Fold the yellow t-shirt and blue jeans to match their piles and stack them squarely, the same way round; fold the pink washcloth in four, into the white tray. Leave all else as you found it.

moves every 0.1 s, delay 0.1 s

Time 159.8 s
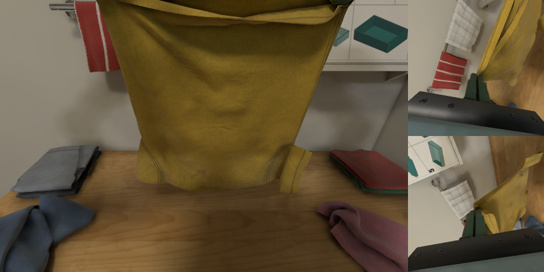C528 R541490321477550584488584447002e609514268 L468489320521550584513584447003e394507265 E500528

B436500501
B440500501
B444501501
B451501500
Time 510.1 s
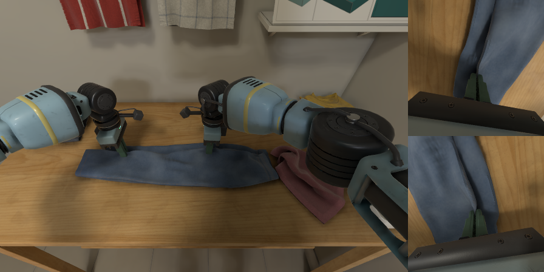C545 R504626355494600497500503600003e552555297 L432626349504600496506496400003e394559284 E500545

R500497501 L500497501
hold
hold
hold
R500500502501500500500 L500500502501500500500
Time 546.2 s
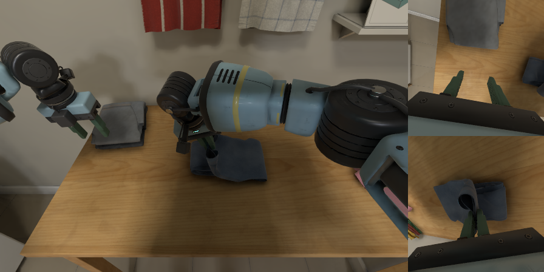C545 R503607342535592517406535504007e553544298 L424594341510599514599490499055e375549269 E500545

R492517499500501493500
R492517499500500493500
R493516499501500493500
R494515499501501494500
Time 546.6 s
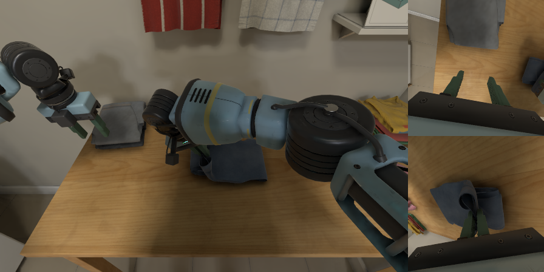C545 R500615341545588516411545504007e541549295 L424594341510599514599490499055e375549269 E500545

R495514500500501495500
R496512500500500495500
R498509499500500496500
R499504499
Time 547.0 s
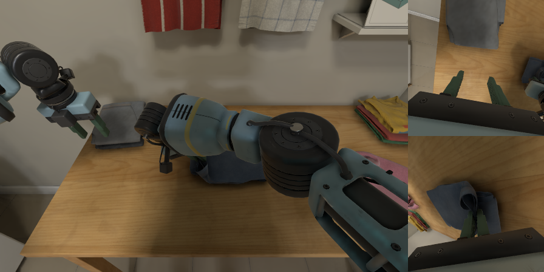C545 R498621341552584516415552505007e532554292 L424594341510599514599490499055e375549269 E500545

R500501500
hold
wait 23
R500500500500500500505
R499499500500500501509 L499500500
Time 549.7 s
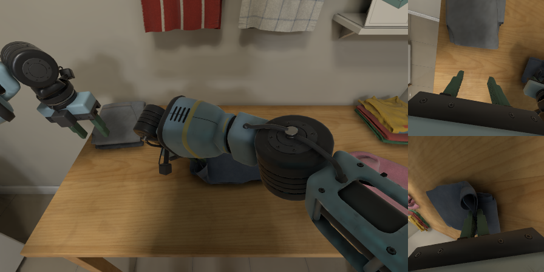C545 R498621341553584516415552505007e531555291 L424594341510599514599490499055e375549269 E500545

R499499500501500502500
R499499500501500502508
R499499500 L499500500
R498499500501499501500
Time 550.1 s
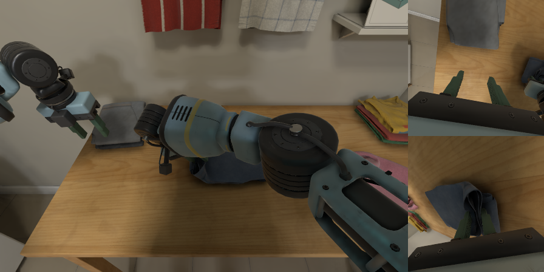C545 R498621341551584517414551506024e532554292 L424594341510599514599490499055e375549269 E500545

R495499500501499502500 L499499500
R493499500500500504500
R492500500500500505500 L499499500
R491500501500499504500 L499500500
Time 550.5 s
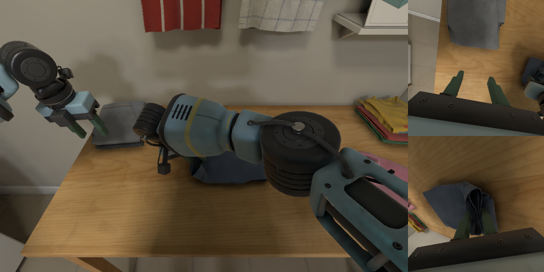C545 R496620341548586518412548505024e532553292 L423594341510599514599490499055e375549269 E500545

R490500500500499505500
R490500500501500505503
R491500500501500506500 L500500500
R490500500500499506500
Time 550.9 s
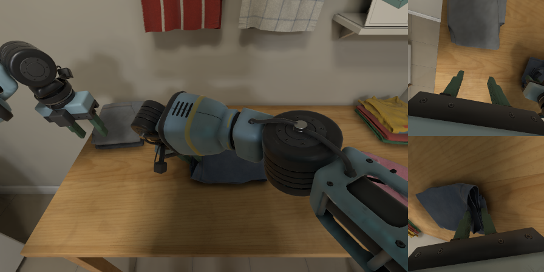C545 R492620341541589519409541505025e533553292 L423594341510599514599490499055e374549269 E500545

R491500501500499506500e505503501 L499500500
R491500500500499507500
R493501500501499507500
R494500500501499507500
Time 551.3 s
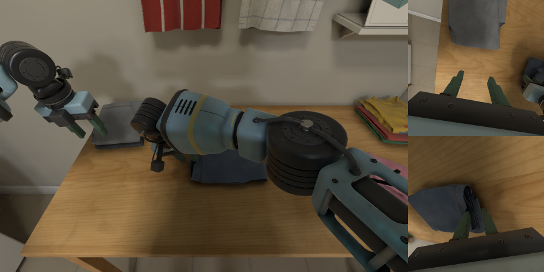C545 R488620341532593519405532504027e535554293 L423594341510599514599490499055e374549269 E500545

R495499500500499506500 L500500501
R496496499500500505504
R497491499501500505500
R497486498502499505500 L501500500
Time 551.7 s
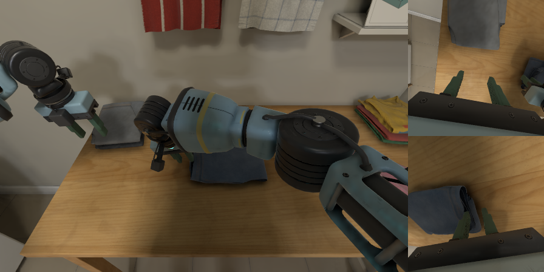C545 R485619341523595520403523503031e539553294 L423594341510599514599490499055e374548269 E500545

R498482497502499504500 L504500500499500500500
R499480497501500504503 L506501500499500499503
R500481496501500504500 L508501501499500499500
R502482496501499505503 L511502501
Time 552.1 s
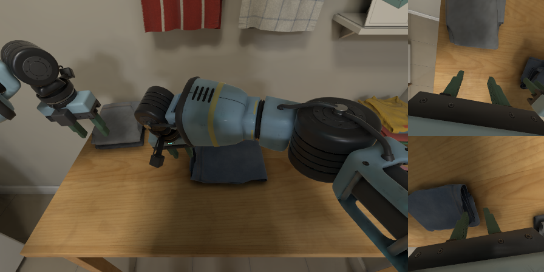C545 R484612340517596523401516503034e544549296 L424594341511599513599489499058e375549270 E500545

R509482494500499505500 L515502501499500500500
R518483493500499506500 L518503501
R526483491500499506500 L519503501499500500500
R533483490500500506504 L521504501499501499500
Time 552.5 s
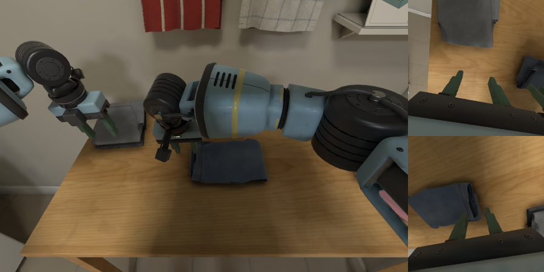C545 R488604338508597524400508502037e555545298 L430595341511599512599489499058e378549273 E500545

R538485489500499506500 L522504501
R541487489500499506500 L524504501499500500500
R540490490499499506500 L526504501499500500500e515499512
R539493491499500506504 L527505501499500499500e515499511
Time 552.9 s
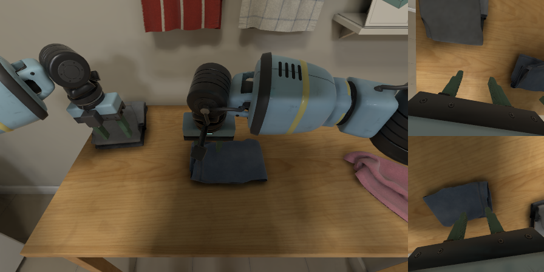C545 R504597333499597525400499500041e578543297 L440597342512599510599488499058e384551277 E500545

R537498492499500505500 L526504502
R534500494498499504500 L526505502
R533500494498499503500 L527505501499500500500
R532500495498500503500 L527505501
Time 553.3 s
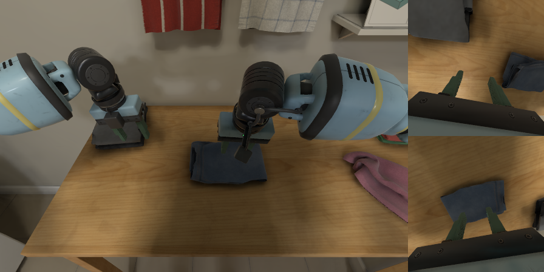C545 R520596330491597523400491500045e597544291 L452599343513599509599487499058e390552283 E500545

R532500495498500504500 L526504501499500499500
R532500495498499504503 L526504501499500499503
R531500496498499503500 L525504501
R529501496498500503503 L523504502
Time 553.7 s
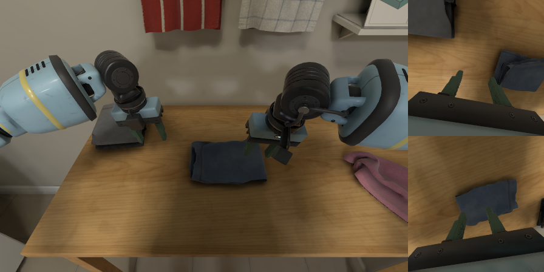C545 R535596327485597521401485499046e612546282 L463601343514599507599486499061e399553287 E500545

R527500497499500503500 L522504502e517499508
R526500497499500502500 L521503501499501499500e516498507
R524500497499500502500 L519502500
R520500498499499502500 L516503501
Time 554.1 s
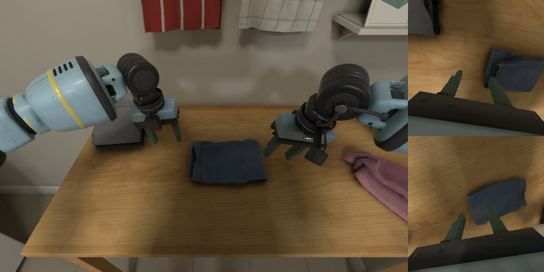C545 R547596326481596519402481499049e621547274 L473603344514599507599486499061e406553291 E500545

R512501499 L510503500
R504500500499500500500
hold
hold
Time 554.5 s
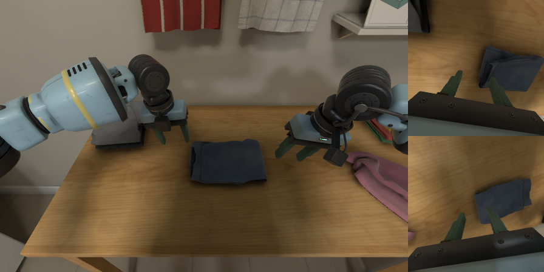C545 R553596325479596517402479499049e625547270 L478604344514599506599486498061e410554292 E500545

hold
L501500499 B501500500
L501500498 B502500500
L501500497 B504501500
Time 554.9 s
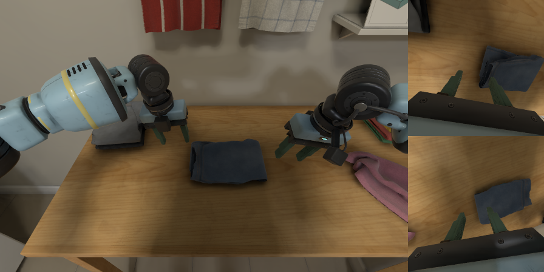C545 R553596325480596517402479499049e625547270 L478604344514599507599486498061e410554292 E500545

L502500495 B505502500
L503500493 B507503500
L503500492 B508503500
L503500491 B510503500
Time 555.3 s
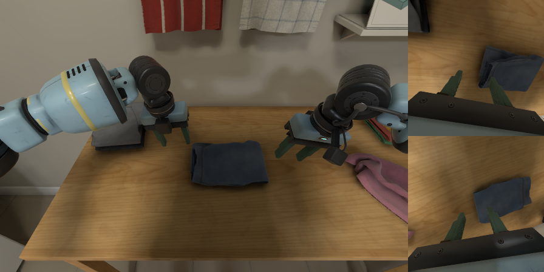C545 R553596325480596517402479499049e625547270 L479604342514599507599486498061e409554292 E500545

L504500490 B511504500
L504500489 B512504500
L504501487 B512505500
L505500486 B513505500
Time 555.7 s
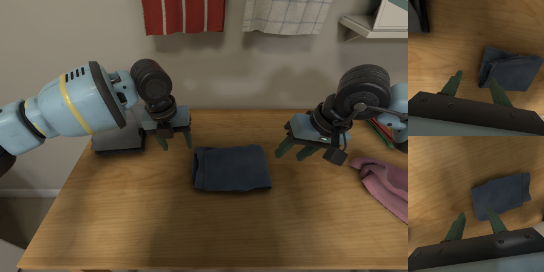C545 R553596325480596517402479499049e625547270 L480603337514599507599486498061e408554291 E500545

L505500486 B514505500
L505500486 B515505500
L506501485 B515505500
L506500485 B515505500
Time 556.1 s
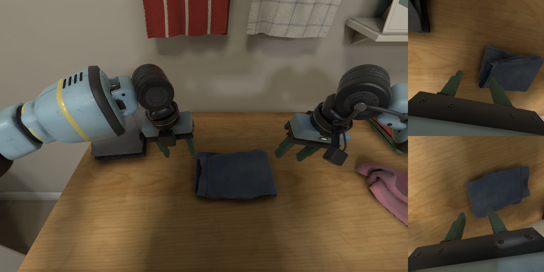C545 R553596325480596517402479499049e625547270 L483603331514599507599486498061e407555291 E500545

L506500485 B516506500
L506500485e501497501 B516506499
L505500485 B515505499
L505500485 B514505500
